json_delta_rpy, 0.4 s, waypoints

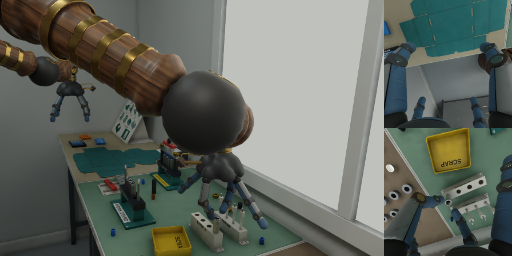R 507 -519 116, 0 0 -100, 97 -24 0, 32, tips 0 -26 178, 146 0 158, 0 25 179, -146 0 158. L 823 446 240, 0 0 -100, 0 -100 0, 195, tips 0 110 179, 110 0 179, 0 -110 179, -110 0 179. Camera -232 -817 520, 87 46 -20, 47 -88 4

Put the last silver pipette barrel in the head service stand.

{"right": {"position": {"x": 0.8, "y": 0.8, "z": -25.4}, "rotation": {"roll": 0.1, "pitch": 0.1, "yaw": 0.0}, "grip": 0.12, "thumb": {"thumb_x": 0.0, "thumb_y": 4.0, "thumb_z": 0.0}, "index": {"index_x": -0.1, "index_y": 0.0, "index_z": 0.1}, "middle": {"middle_x": 0.0, "middle_y": -4.0, "middle_z": 0.0}, "ring": {"ring_x": 0.1, "ring_y": 0.0, "ring_z": 0.1}}, "left": {"position": {"x": -0.2, "y": 0.0, "z": 0.1}, "rotation": {"roll": 0.0, "pitch": -0.1, "yaw": 0.0}}}
